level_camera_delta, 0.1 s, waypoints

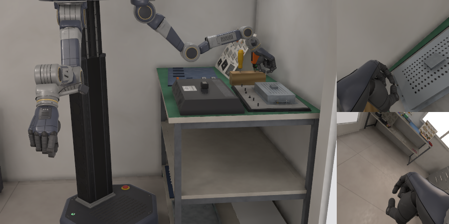R -327 447 1028, 0 100 0, 10 0 -99, 4, tips 18 33 106, 18 61 108, 7 43 74, -10 40 66, -22 39 60. L 501 427 2016, -1 100 -1, -100 -1 4, 0, tips 18 -36 106, 19 -55 108, 6 -45 62, -10 -43 56, -22 -42 51. Base. Camera 525, 0 30 95, 100 1 0

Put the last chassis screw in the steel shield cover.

R500500500500499500501t500500501i500500500m500500500r500500500l500500500 L527517526500484499501t501495497i501505497m500500500r500500500l501501501 B500500500
